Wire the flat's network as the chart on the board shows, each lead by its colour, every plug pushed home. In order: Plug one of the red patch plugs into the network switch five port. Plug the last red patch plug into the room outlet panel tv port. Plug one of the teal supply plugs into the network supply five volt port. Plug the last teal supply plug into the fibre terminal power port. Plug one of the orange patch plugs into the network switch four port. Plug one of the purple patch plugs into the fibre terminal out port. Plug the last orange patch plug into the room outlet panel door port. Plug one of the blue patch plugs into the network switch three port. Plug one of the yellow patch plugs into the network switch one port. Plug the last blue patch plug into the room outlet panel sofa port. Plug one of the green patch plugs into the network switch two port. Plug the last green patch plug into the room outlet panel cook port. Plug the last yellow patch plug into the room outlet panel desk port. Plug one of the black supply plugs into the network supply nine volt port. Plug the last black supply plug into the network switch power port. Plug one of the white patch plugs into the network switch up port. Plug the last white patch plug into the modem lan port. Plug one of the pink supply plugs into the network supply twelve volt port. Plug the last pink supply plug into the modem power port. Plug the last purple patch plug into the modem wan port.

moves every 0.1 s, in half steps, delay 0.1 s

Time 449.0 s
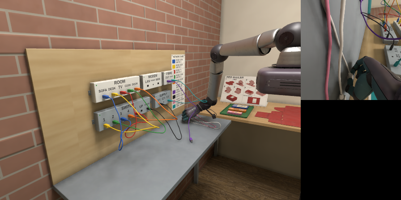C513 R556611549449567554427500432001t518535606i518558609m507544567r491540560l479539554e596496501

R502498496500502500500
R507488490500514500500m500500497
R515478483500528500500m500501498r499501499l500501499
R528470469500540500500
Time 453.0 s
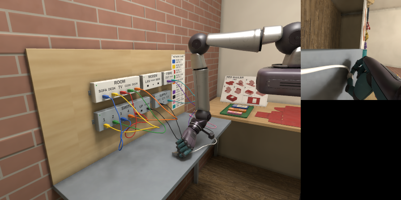C513 R527611437426567504494500400002t518535606i519558609m506545562r490542556l478542551e558486465

R502500501
hold
hold
hold
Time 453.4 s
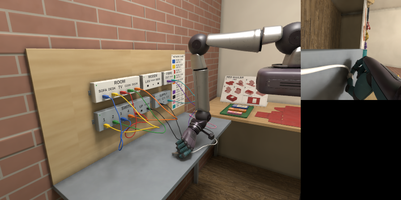C513 R526611437426567505494500400002t518535606i519558609m506545562r490542556l478542551e558486465

hold
R504498502
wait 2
Rt501514492i503485490
R502498501t500501500i500499500
Rt500498500i500502500
Rt500496500i500504500
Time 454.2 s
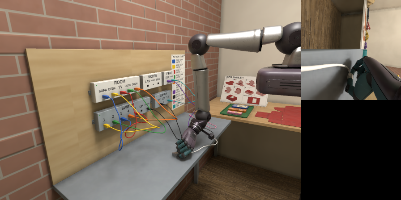C513 R527611437426567505494500400003t518534607i518558609m506545562r490542556l478542551e558486465

Rt499490500i499511499m500499503r500499502l500499501
Rt499489500i498511499m500499506r500497503l501497503
Rt499495500i499507499r500499506l501498505
Ri500501500m500500506r500500504
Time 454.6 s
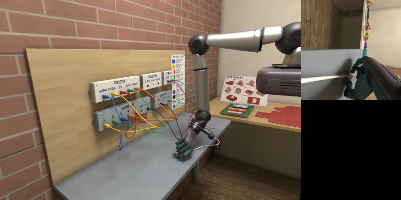C513 R527611437426567505494501400018t517523607i517569608m506544567r490540559l479540553e558486465

Ri500499500m500500505r500499503l500500502
Rm500499505r500500502l500500502
Rr500500502
Rr500500502l500500502
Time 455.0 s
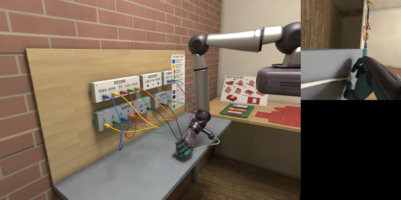C513 R527611437426567505494501400017t517524607i517569608m506543574r490540564l479539557e558486465

Rr500500502l500500502
Rr500500502
hold
R502500501499492502500
R503500504499478502500
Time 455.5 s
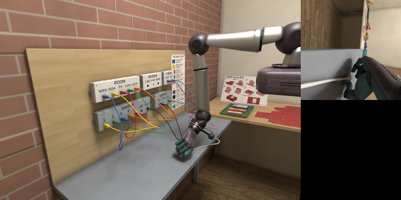C513 R527611437426567504495500400017t517524607i517569608m506543574r490540566l478539559e558486465

R502502505499466502500
R502502505498458499500
R502502505498456499500
R501502503500456500500
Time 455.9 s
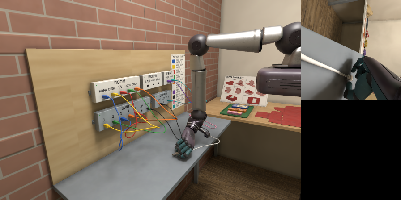C513 R526612437426567489515500401017t517524607i517569608m506543574r490540566l478539559e557487463

R501500503500464500500
hold
hold
R504500502
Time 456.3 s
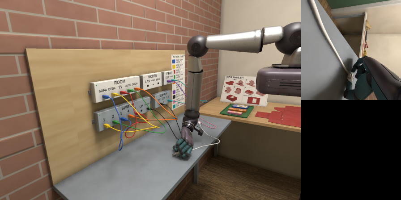C513 R526612437429567478530500404017t517524607i517569608m506543574r490540566l478539559e555488460

R504500502500498500500
hold
R503498499
Rt501505500i501495500
hold
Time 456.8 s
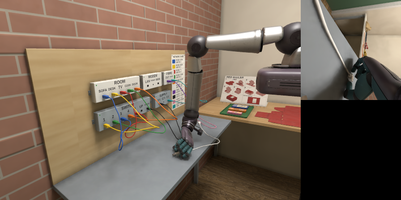C513 R526612437429567477530500405016t517525607i517569608m506543574r490540566l478539559e555488460

Ri501495500
Rt500502500i500495500
Ri500495500
Rt500502500i501495500
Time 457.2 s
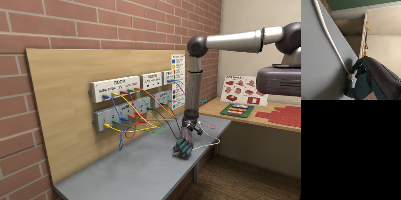C513 R526612437429567477530500405008t518530607i518562608m507543574r490540566l478539559e555488460

Rt500503500i501495500
Rt500504500i500497500
Rt501509495i502491494m500500499r500501499
Rt502519489i504482487m500500497r500500497l501500498
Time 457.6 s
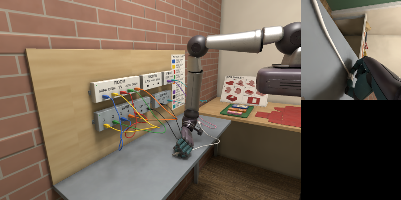C513 R526612437429567477530500405004t517532607i518559609m507543574r490540566l478539559e555488460

Rt504525483i506475479
Rt503524485m500500497r500500497l501501497
Rt503526483i506474479m500500497r500500497
Rm500500497r500500497l500500498
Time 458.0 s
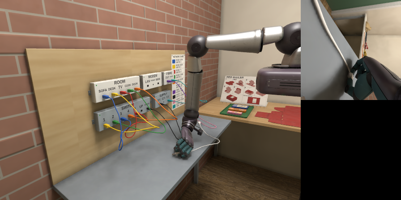C513 R526612437429567477530500405002t518534606i518559609m507543570r490540562l479540556e555488460

Rm500500497r500500497l500500498
hold
Ri506473478m500500497r500501497l500501498
hold
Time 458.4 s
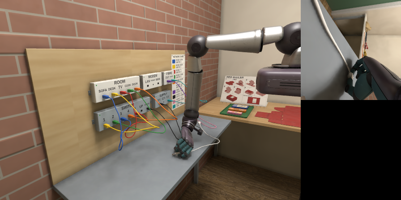C513 R526612437429567477530500405002t518534606i518559609m507543566r490540559l479540553e555488460

hold
R508484502500502500500i506473477m500501498r499501499l500501498
R518468504500506500500
R531450509499516502500
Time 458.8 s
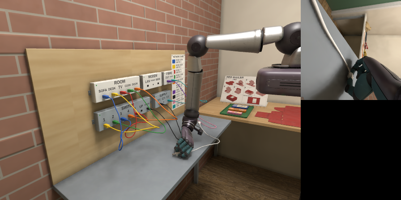C513 R527610437429567478530500404002t519534606i518559609m507544564r490541557l478542551e555486460

R545440513499528502500m500501499r500501499
R554432517500538500500
R557428519500544500500
R556422523500546500500
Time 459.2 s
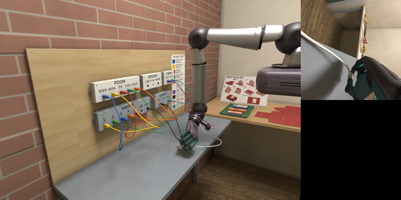C513 R534600440426567490513500401003t519534606i518559609m507545563r490542556l478542551e559476465

R551418523500546500500
R546412524500546500500
R541406526500548500500
R532402526500548500500
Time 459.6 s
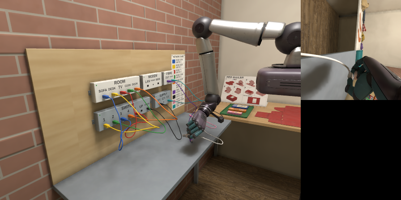C513 R541587444426567509487500401003t519534606i518559609m507545563r490542556l478542551e564464470

R524400529500548500500
R512400530500548500500
R500404536500546500500
R476412549500544500500t502524484r500501500
